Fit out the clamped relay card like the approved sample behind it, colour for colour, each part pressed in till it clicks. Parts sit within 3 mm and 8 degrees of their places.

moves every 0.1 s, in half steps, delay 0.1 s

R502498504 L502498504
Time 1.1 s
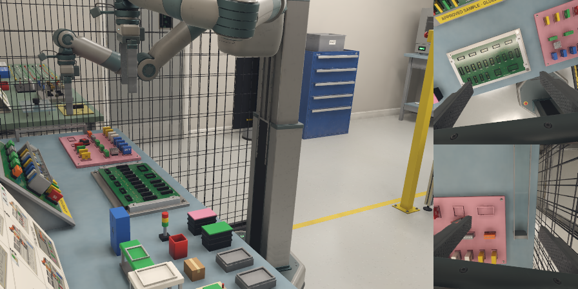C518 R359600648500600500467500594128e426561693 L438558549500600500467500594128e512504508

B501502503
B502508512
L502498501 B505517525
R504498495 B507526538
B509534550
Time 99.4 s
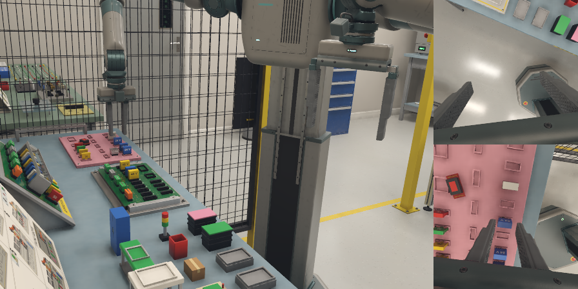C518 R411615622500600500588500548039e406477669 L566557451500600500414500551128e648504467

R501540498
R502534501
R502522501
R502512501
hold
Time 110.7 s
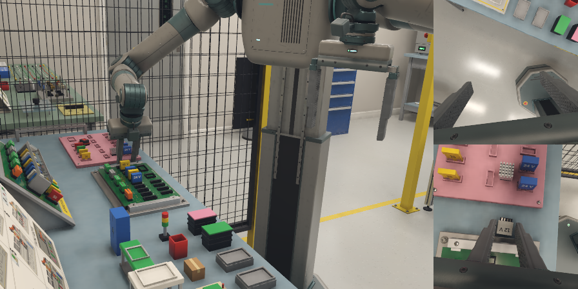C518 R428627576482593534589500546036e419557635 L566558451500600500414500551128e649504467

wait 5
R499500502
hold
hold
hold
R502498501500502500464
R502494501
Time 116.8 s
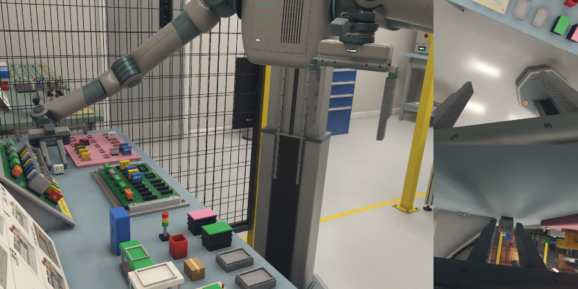C518 R379624557545538419587500549036e420559638 L566557451500600500414500551128e649504467

R494484515527500514500
R502484504536500519500e488458578
R506484499538500520500e482450566
R506486495536500521500e478446548
R506488492536500521500
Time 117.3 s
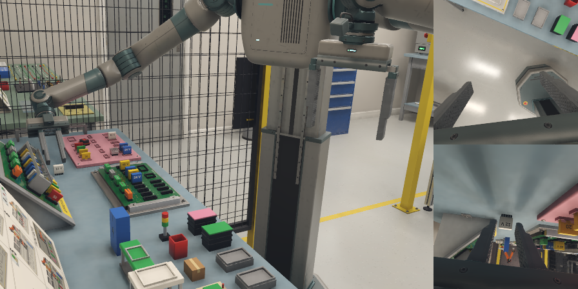C518 R377621560540557428587500549036e417552651 L566557452500600500414500551128e648504467

R509490491536500521500
R509490491536500521500
R509492491538500520500
R507492490538500520500
R507494490538500520500
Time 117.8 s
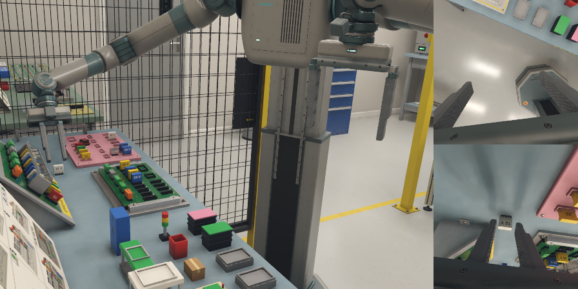C518 R379619558530580447587500549036e412541656 L566557451500600500414500551128e648504467

R509494491536500521500
R509496491536500521500
R507494490538500523500
R507496490539500521500
R507496490539500521503
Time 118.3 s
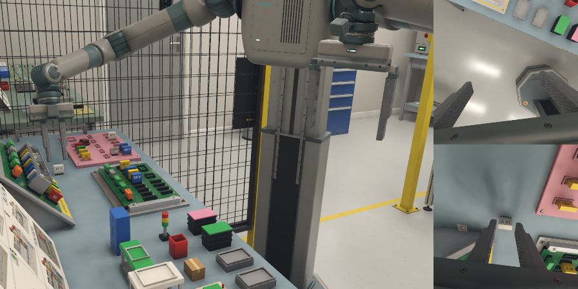C518 R380619556516595472587500549036e408537649 L566557451500600500414500551128e648504467

R507498490538500520500
R507496490535500520500
R505496494524500515500
R504496498513500509500
hold
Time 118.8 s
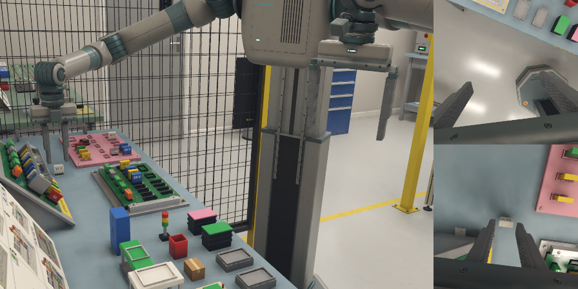C518 R381618553501600498588500548039e407539635 L566558451500600500414500551128e648504467

hold
hold
hold
R502498501
hold
hold
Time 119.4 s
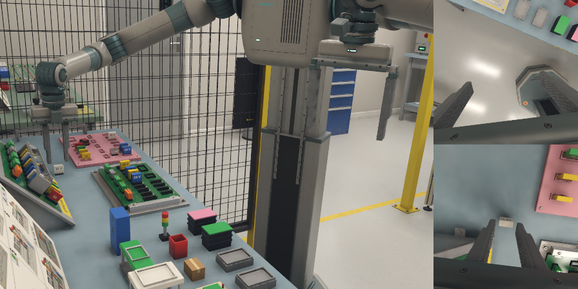C518 R381618553500600500588500548039e407539634 L566558451500600500414500551128e649504467

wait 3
R500498503
hold
hold
R500516503
R502532504
R502542504
R500534503500500500500
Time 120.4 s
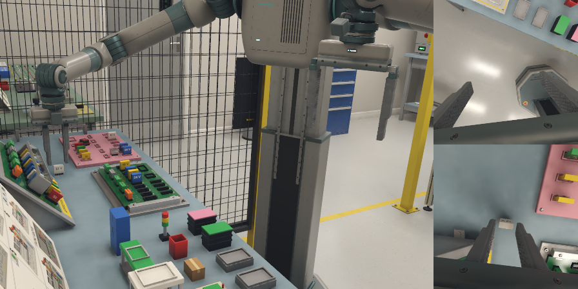C518 R381621554500600500588500548039e407540634 L566557451500600500414500551128e649504467

R502520501
R503510502
R503504502
hold
hold
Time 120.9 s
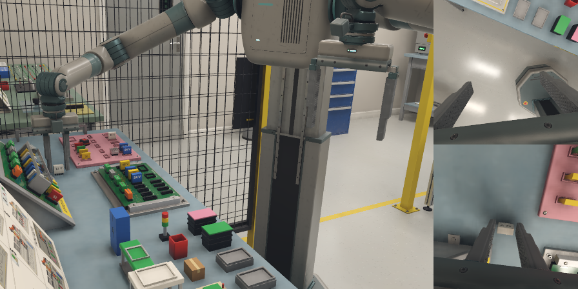C518 R381626554500600500588500548039e409542634 L566557451500600500414500551128e649504467

R502498501500500500461
hold
hold
hold
R502492501
R502468501
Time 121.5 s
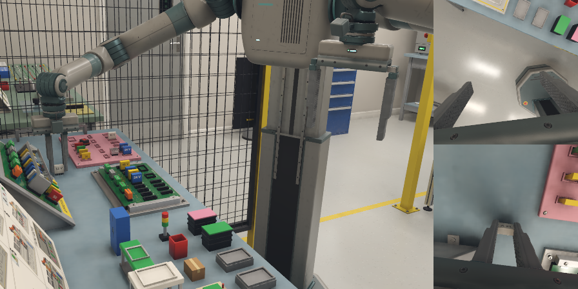C518 R381626554500600500588500548028e409542633 L566558451500600500414500551128e649504467

R507440500
R532416496
R565410492e486470512
R599428490
R623454487
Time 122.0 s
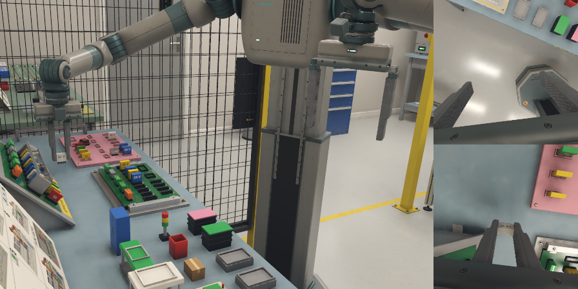C518 R385614553499600500588501548028e407538636 L566557451500600500414500551128e649504467

R635480487
R639492485
R639498482
R641502483
R635512484e522546459
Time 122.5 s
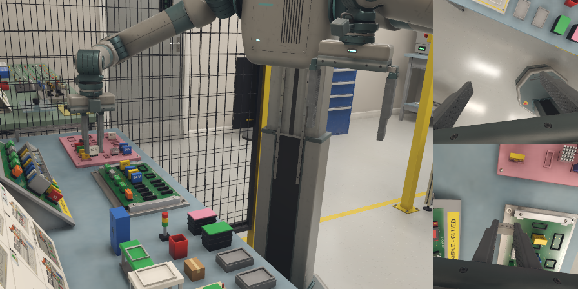C518 R413608550499600500588501548028e408541635 L566558451500600500414500551128e649504467

R624522486e525546459
R586538491
R548546495
R517538500
hold
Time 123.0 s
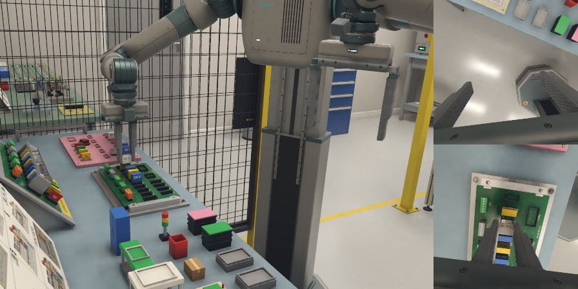C518 R436615547500600500588500548028e414551629 L566558451500600500414500551128e648504467

hold
hold
hold
R500504503
R500512503
R499520504
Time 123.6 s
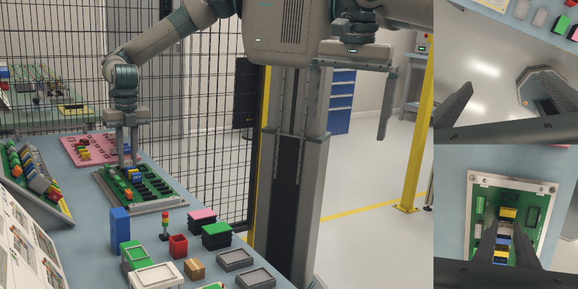C518 R436617547500600500588500548028e414551629 L566558451500600500414500551128e649504467

R501524506
R501530506
R501532508
R501530508
R501528508
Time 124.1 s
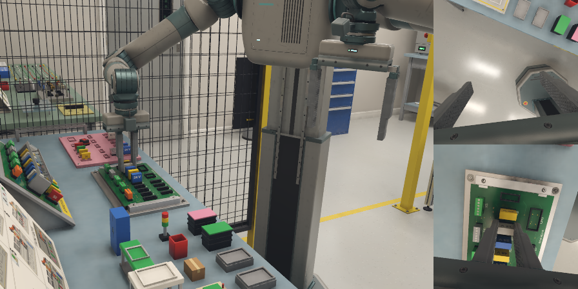C518 R436620547500600500588500548028e415552630 L566557451500600500414500551128e649504467

R501512506
R500498503
R502494501
hold
hold
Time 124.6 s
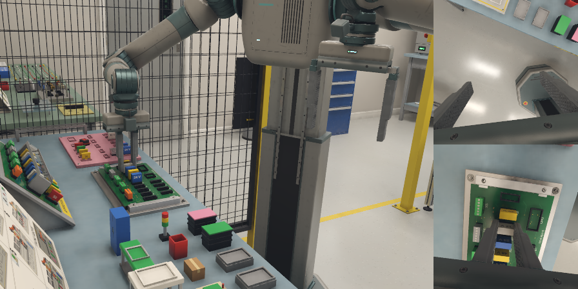C518 R436620547500600500587500548028e415553630 L566558451500600500414500551128e648504467

hold
hold
R502498501500500500500
hold
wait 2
R502498501500500500510
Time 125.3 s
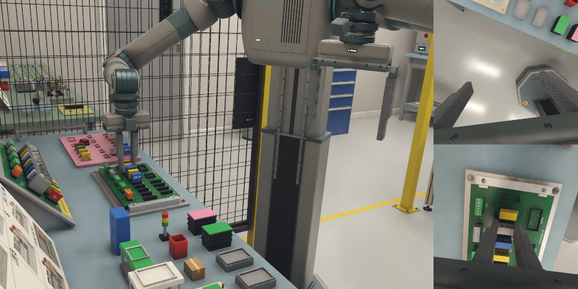C518 R436620547500600500587500548028e415553630 L566557451500600500414500551128e649504467

R502498501500500500508
R500496503
R498476506
R493452513500498500500
R475446538500494500500
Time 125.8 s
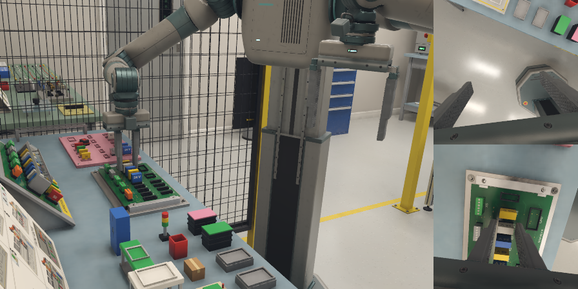C518 R436618547500600500587500548036e415552630 L566558451500600500414500551128e649504467

R452460569500490500500
R434482595501488498500
R425492604501486498500
R424496605500486500500
R425496604500486500500
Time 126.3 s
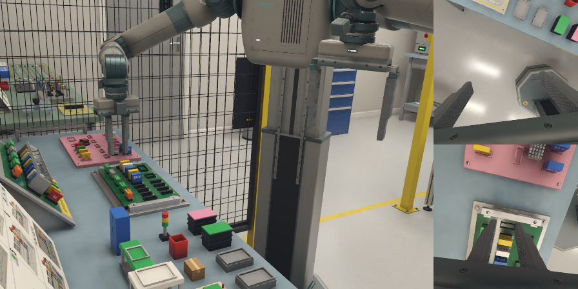C518 R424612563500600500583500555036e409541645 L566557452500600500414500551128e649504467

R428498603500486500500
R426498602500486500500
R426498602500486500500
R425498604500486500500
R425498604500486500500
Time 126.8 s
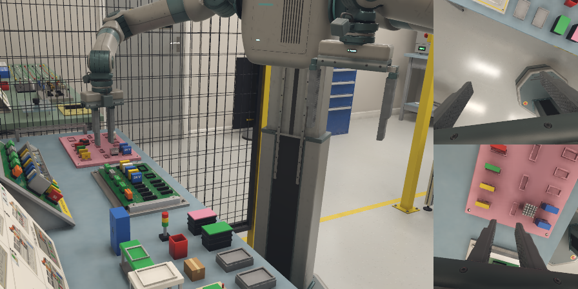C518 R408612585500600500577500564036e407520665 L566557451500600500414500551128e649504467

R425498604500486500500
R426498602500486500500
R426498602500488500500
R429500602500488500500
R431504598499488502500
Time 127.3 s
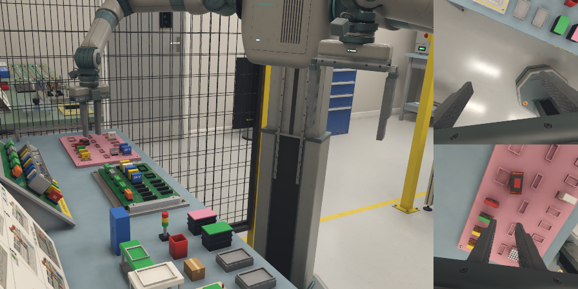C518 R389612610501600500569500572036e408494676 L566557451500600500414500551128e648504467

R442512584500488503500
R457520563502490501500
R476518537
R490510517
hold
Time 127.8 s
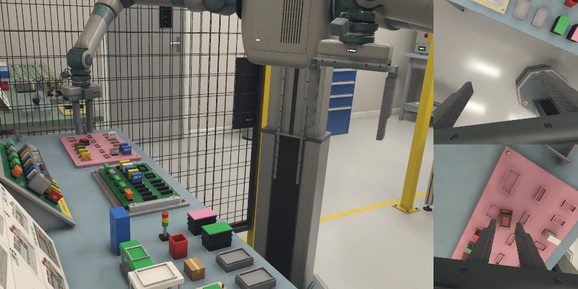C518 R381615622501600500564500576036e408488677 L566557452500600500414500551128e648504467

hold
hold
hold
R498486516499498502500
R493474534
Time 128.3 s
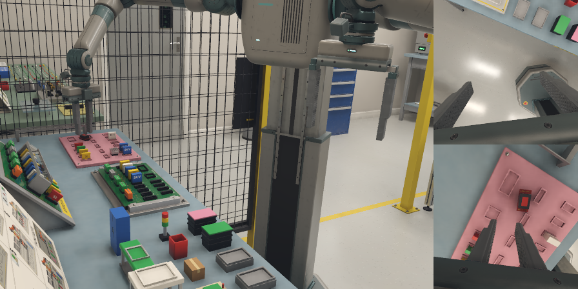C518 R380615622500600500564500576036e408489677 L566557452500600500414500551128e648504467

R484476560
R482488573500498500500e509462509
R485508565
R489518546500498500500
R497518525
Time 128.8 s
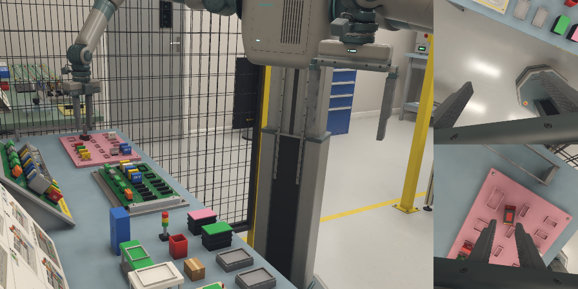C518 R377614634500600500563500577036e410480678 L566557452500600500414500551128e648504467

hold
hold
R502498501
hold
R502500501
R502518501500498500500
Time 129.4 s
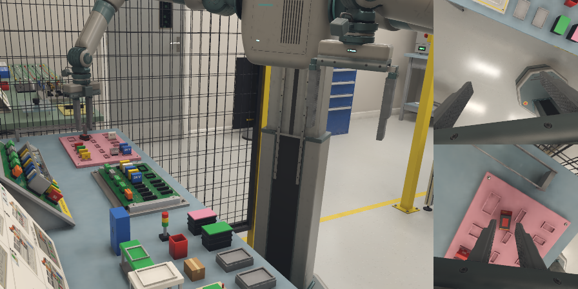C518 R376616636500600500563500578036e409481678 L566557451500600500414500551128e648504467

R500534500
R502542501
R502534501
R502522501
R502510501
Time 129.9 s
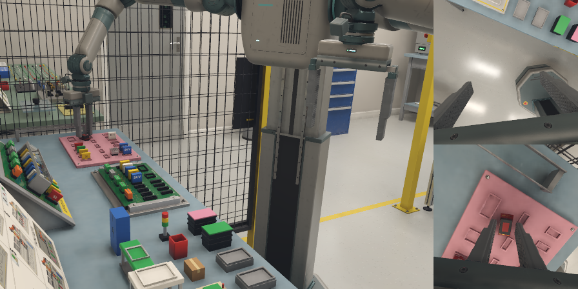C518 R376623636500600500562500578036e409487678 L566557451500600500414500551128e648504467

hold
hold
R502498501500500500464
hold
hold
hold
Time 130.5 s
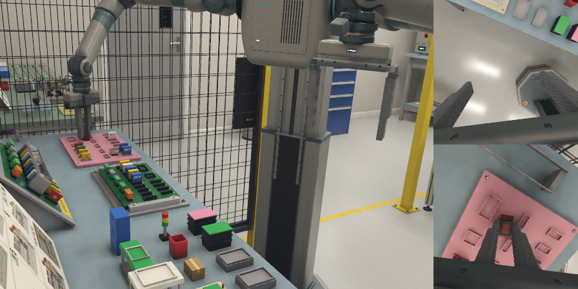C518 R376624636500600500562500578021e409489677 L566557452500600500414500551128e648504467

R504492501
R504470501
R508442496
R527424473499504502500
R551424446500510500500
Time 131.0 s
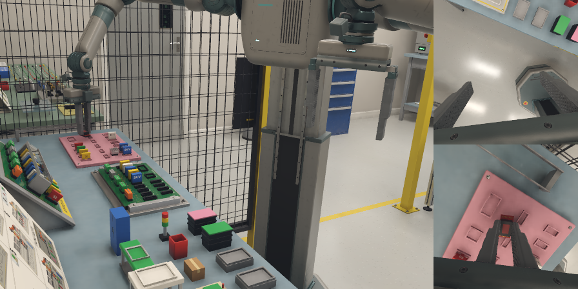C518 R376618636500600500562500578021e409485678 L566557452500600500414500551128e648504467

R576444419500514500500
R586466405498514499500
R591486398498514499500
R591494398498514499500
R593498399500514500500
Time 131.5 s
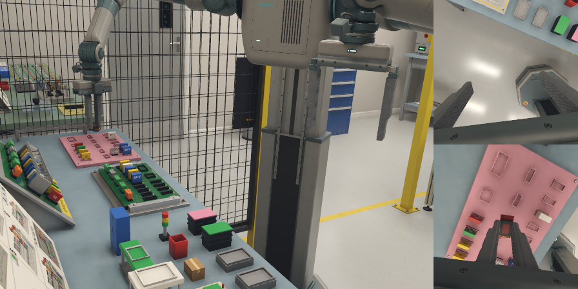C518 R393609618500600500570500572021e409481677 L566558451500600500414500551128e648504467

R593498399500514500500
R594498398500514500500
R594498398500514500500
R592498396500514500500
R591498398500514500500
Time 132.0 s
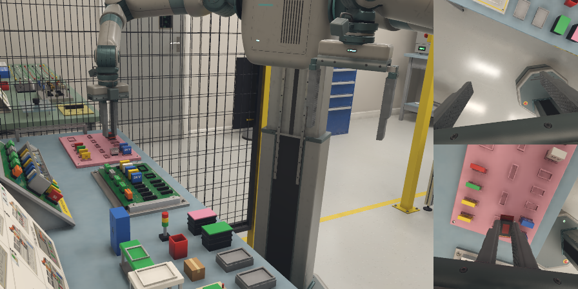C518 R412609595500600500577500564021e407503673 L566557451500600500414500551128e648504467

R591498398500514500500e503636421
R593498399500514500500
R594498398500514500500
R593502399500514500500
R590510400497512500500e553650390
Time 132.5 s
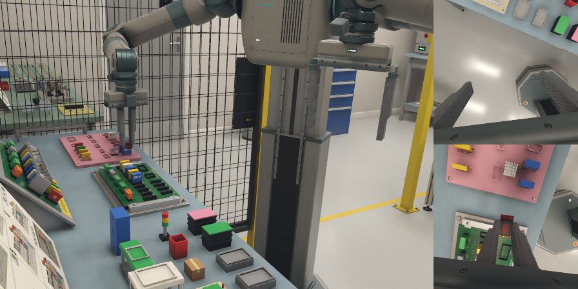C518 R434609571500600500584500554021e409538652 L566558451500600500414500551128e648504467

R583522409497512500500e580662400
R559540439500510500500e578632433
R531548471e555578465
R510538493
hold
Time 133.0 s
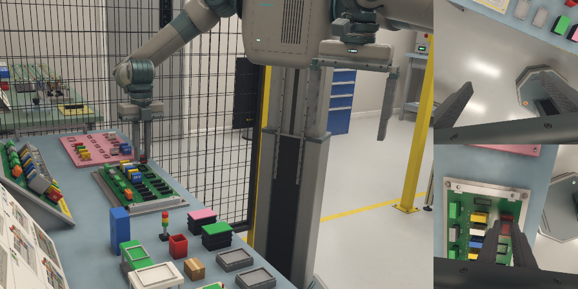C518 R446617558500600501587500549021e422561639 L566558451500600500414500551128e649504467

hold
hold
hold
R499504502
R499510502
R498518503500502500500
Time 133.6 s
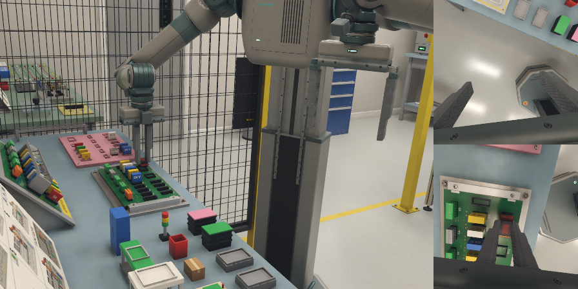C518 R446617558500600500587500549021e422561639 L566558451500600500414500551128e648504467

R499524504
R501528506
R501534508
R500530507
R500526507
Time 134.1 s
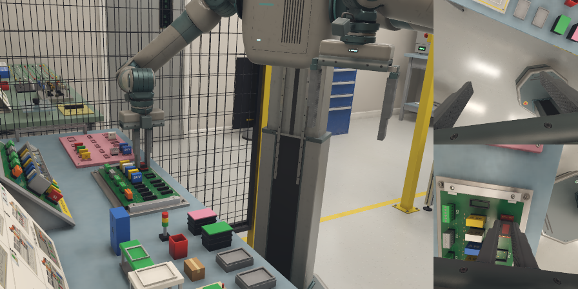C518 R445621558500600500588500548021e423562640 L566557452500600500414500551128e648504467

R502510504
R502496501
R502492501
hold
hold
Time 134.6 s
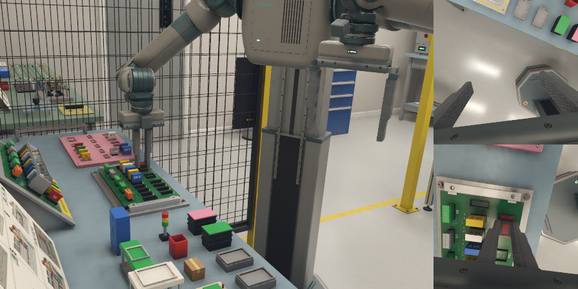C518 R445621558500600500588500548021e423563639 L566558451500600500414500551128e648504467

hold
hold
R502498501
hold
hold
hold
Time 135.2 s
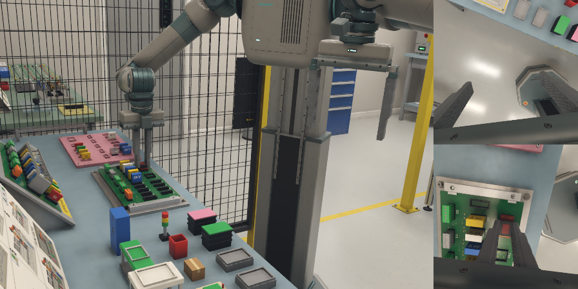C518 R445621558500600500588500548021e423563639 L566557451500600500414500551128e649504467

hold
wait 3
R502498501500500500510
R502498501500500500508
hold
R499486504500494500500
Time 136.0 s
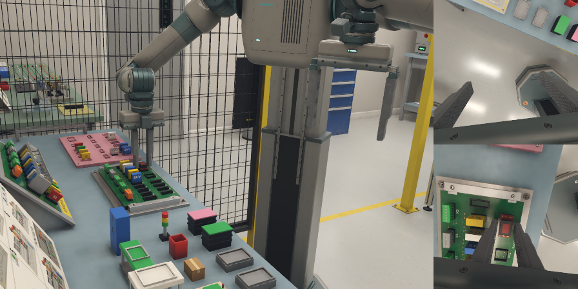C518 R445621558500600500588500548029e423563639 L566558451500600500414500551128e648504467

R494464508498486499500
R487452518498476499500
R480458528500466500500
R474472536500460500500
R469482539500456500503
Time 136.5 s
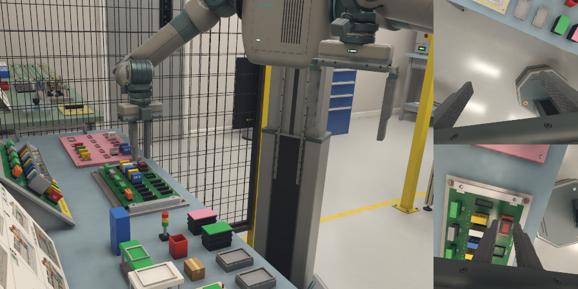C518 R444614560500600500581500558029e420558641 L566558451500600500414500551128e648504467

R468488541500454500500
R468492544500454500500
R468494544500454500500
R468496544500456500500
R468496544500456500500
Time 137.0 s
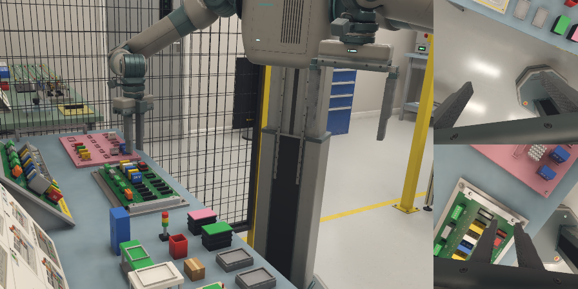C518 R437612568500600499557501582032e414547651 L566558451500600500414500551128e648504467

R468498544500456500500
R467498543500454500500
R467498543500454500500
R467498543500454500500
R468498544500456500500
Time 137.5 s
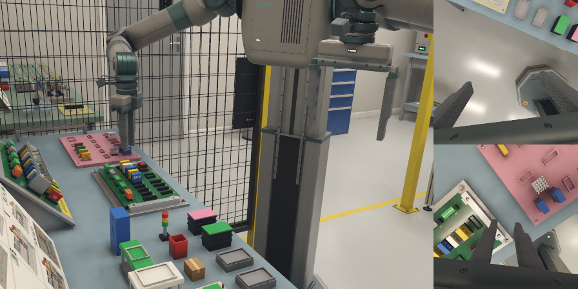C518 R429612577500600499525501597032e410534660 L566557451500600500414500551128e648504467

R468498544500456500500
R468498541500456500500
R467500543500454500500
R470500542500454500500
R468502544500454500500
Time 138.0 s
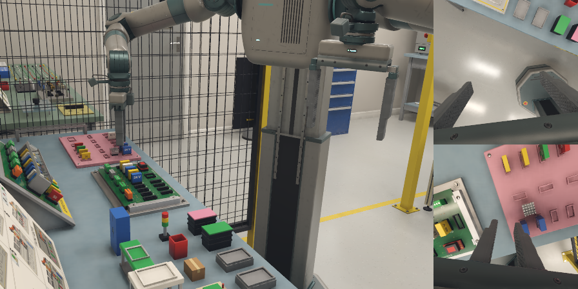C518 R421612587500600499488501599032e408518669 L566557451500600500414500551128e648504467

R470506542500456500500
R471512541502456501500
R475518534500458500500
R482518524500468500500
R489512515500482500500
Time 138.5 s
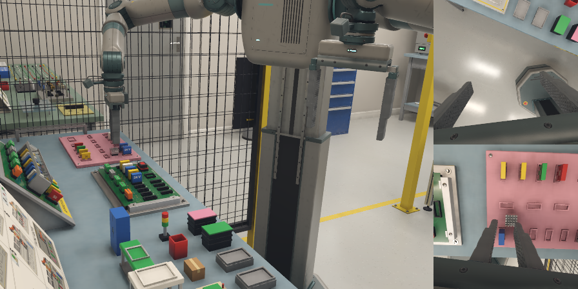C518 R415614595500600500459500591032e408511672 L566557451500600500414500551128e648504467

hold
hold
hold
hold
R502500501
R502518501
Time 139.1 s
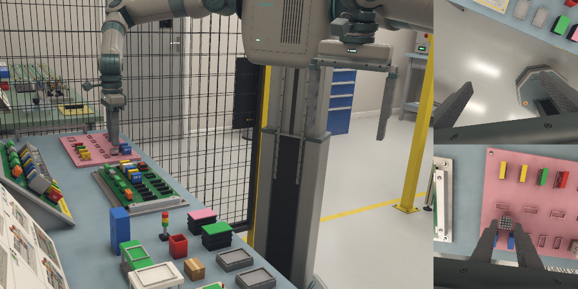C518 R414616597500600500451500587032e408510673 L566557451500600500414500551128e648504467

R502536501
R503542502
R502534501
R502522501
R502512501
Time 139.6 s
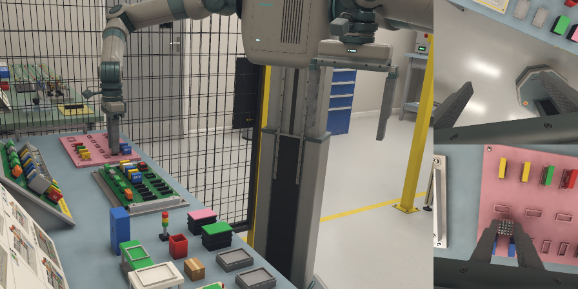C518 R414622597500600500452500588032e409515672 L566557451500600500414500551128e648504467

hold
hold
hold
R502498501500500500468
hold
hold
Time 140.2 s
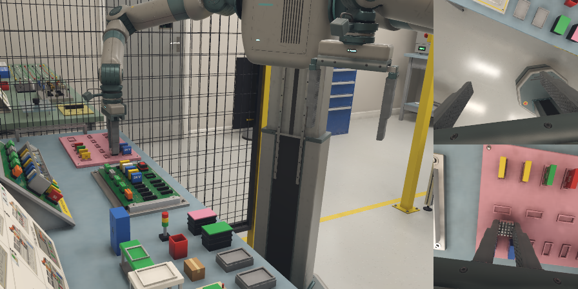C518 R414624597500600500452500588025e409516672 L566557451500600500414500551128e648504467

hold
R502484501
R502460501499502502500
R506440495500510503500
R516434485500526500500
R528444468501538498500
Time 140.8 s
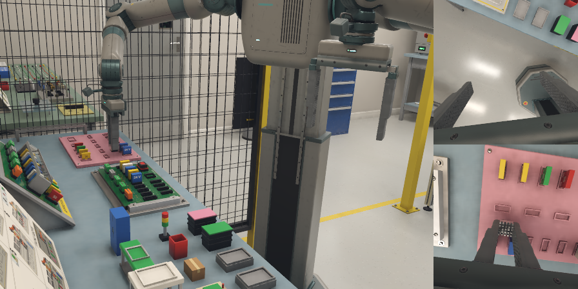C518 R414619596499600500453500588025e408512672 L566557451500600500414500551128e648504467

R533456457500544500500
R540470448500546500500
R543480444500546500500
R545488444500546500500
R545494444500546500500e505576449
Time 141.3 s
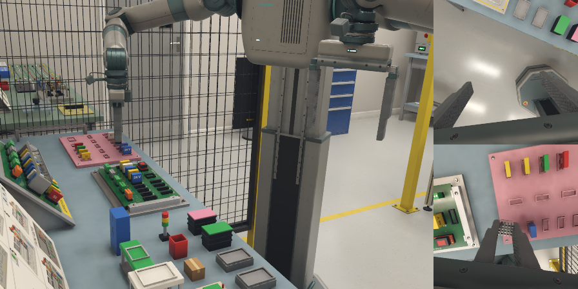C518 R421610587500600500483500599025e408519668 L566558451500600500414500551128e648504467

R547496442500546500500
R545498441500546500500
R545498441500544500500
R544498443499544502500
R544498443499544502500
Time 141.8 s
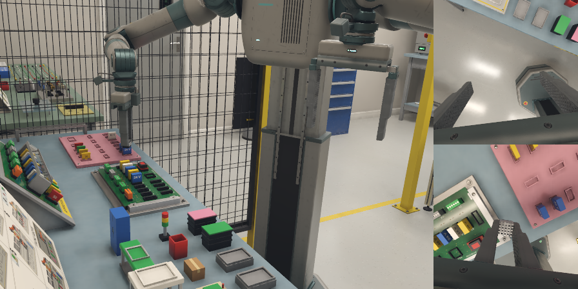C518 R430609574500600500518500598025e410536657 L566558451500600500414500551128e648504467

R545498444500546500500
R544500443500546500500
R545498441498546499500
R545498441497546500500
R545498441499546502500
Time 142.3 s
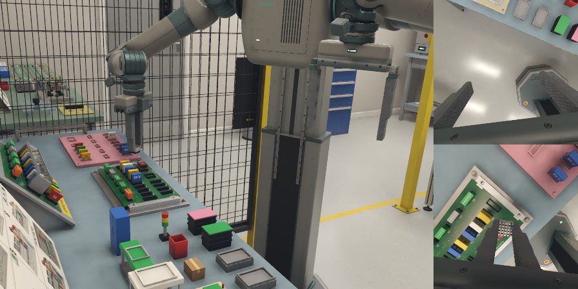C518 R440609562500600500550500587025e415551642 L566558451500600500414500551128e648504467

R545500444500546500500
R545502444500544500500
R544508446500544500500
R541518446499546502500
R533530457499540502500
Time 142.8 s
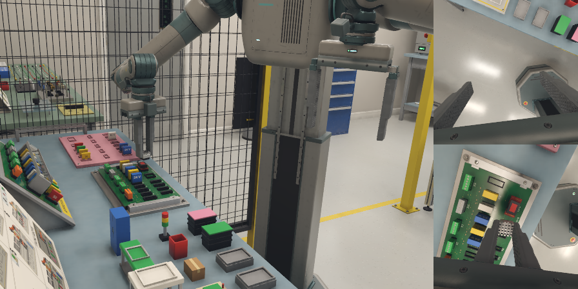C518 R449609549500600500576500565025e423563627 L566558451500600500414500551128e648504467

R520542475499526502500
R509540491497512500500
R503526500
R500510503498502499500
hold
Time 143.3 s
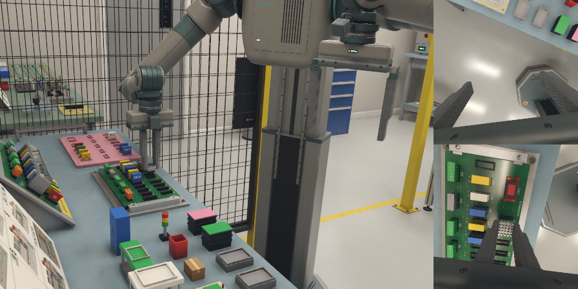C518 R454617543500600499587501549025e429570622 L566558451500600500414500551128e649504467

hold
hold
R499504502
R499510502
R500518503
